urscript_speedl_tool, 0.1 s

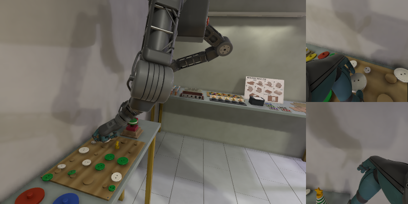R -29 214 1154, -44 79 -42, -86 -24 45, 96, tips 15 -12 123, 21 106 124, 4 106 125, -13 107 122. L -213 442 717, -19 94 28, 83 0 55, 31, tips 15 -15 110, 16 -78 109, 7 -44 66, -10 -42 58. Base. Camera 479, 2 30 95, 100 -7 0

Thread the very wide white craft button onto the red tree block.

speedl(in_tool([0.000, 0.000, 0.000, 0.00, 0.00, 0.00]), a=5) # right
rq_move(0) # right
set_thumb([0.000, 0.000, 0.000]) # right
set_index([0.000, 0.000, 0.000]) # right
set_middle([0.000, 0.000, 0.000]) # right
set_ring([0.000, 0.000, 0.000]) # right
speedl(in_tool([0.047, 0.015, -0.097, -0.03, -0.01, 0.08]), a=5) # left
rq_move(213) # left
set_thumb([0.009, -0.020, 0.000]) # left
set_index([0.008, 0.026, -0.006]) # left
set_middle([0.000, -0.008, -0.012]) # left
set_ring([0.000, -0.005, -0.013]) # left
set_base([0.000, 0.000, 0.00])
